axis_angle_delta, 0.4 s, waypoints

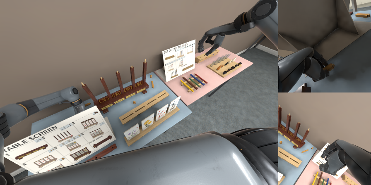R 490 -439 453, 0 0 -100, 94 35 0, 20, tips 17 29 124, 25 65 125, 6 65 125, -13 40 67. L 439 329 41, 0 1 -100, 95 32 0, 10, tips 15 -33 124, 24 -58 125, 6 -60 124, -13 -40 60. Base. Head -12 55. Camera 121 -15 722, 56 -12 -82, -21 -98 0

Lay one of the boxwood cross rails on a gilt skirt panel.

right position: 0.0 0.0 0.0; rotation: 0.32 -0.62 0.71 0.1; gripper: 2.0; thumb: 0.0 -0.1 0.0; index: 0.0 0.0 0.0; middle: 0.0 0.1 0.0; ring: 0.0 0.0 0.0
left position: 0.0 0.0 1.6; rotation: -0.60 0.75 0.28 0.1; gripper: 0.0; thumb: 0.6 -3.5 -1.6; index: -0.2 2.1 -0.9; middle: 0.0 1.6 -0.8; ring: 0.0 -0.2 -0.4
base: 0.0 0.0 0.0
